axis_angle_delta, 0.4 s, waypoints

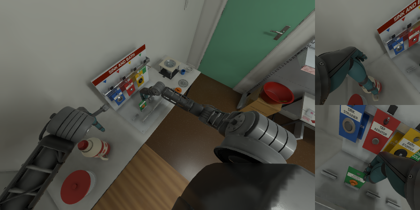R 569 -342 131, 5 17 -98, 100 -1 5, 0, tips 15 38 125, 23 51 126, 6 52 126, -10 40 66. L 522 -1 421, 0 0 -100, -100 0 0, 96, tips 15 12 123, 21 -106 124, 4 -106 125, -13 -107 122. Camera 200 -51 872, 29 -37 -88, -79 -61 0

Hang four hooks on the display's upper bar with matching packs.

right position: 0.3 -0.2 3.5; thumb: 0.2 1.6 -0.7; index: -0.1 -0.4 -0.2; middle: -0.1 -0.6 -0.4; ring: 0.0 0.0 -0.5
left position: 0.0 0.0 0.0
